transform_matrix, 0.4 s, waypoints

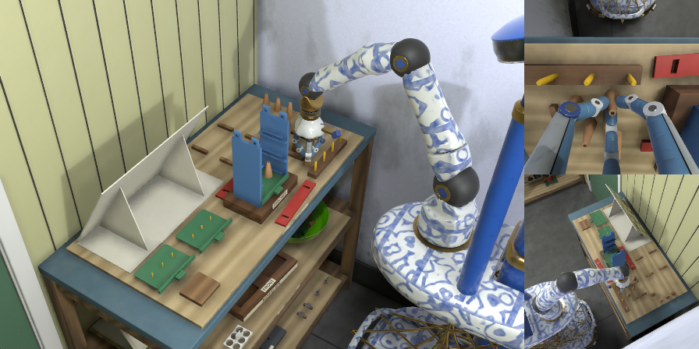R 523 -74 53, -1 0 -100, 50 87 0, 11, tips 0 -13 146, 13 8 146, -11 6 146. Base. Camera -161 1246 1290, 40 -63 -67, -84 -54 0
matrix: -0.867 0.498 -0.007 0.523 0.498 0.867 0.000 -0.074 0.006 -0.003 -1.000 0.053; gripper: 0.011; thumb: 0.000 -0.013 0.146; index: 0.013 0.008 0.146; middle: -0.011 0.006 0.146
base: 0.000 0.000 0.000

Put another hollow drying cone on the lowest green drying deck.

matrix: -0.869 0.495 -0.005 0.505 0.495 0.869 0.000 -0.073 0.005 -0.002 -1.000 0.113; gripper: 0.000; thumb: 0.000 -0.007 0.143; index: 0.007 0.004 0.143; middle: -0.004 0.002 0.142
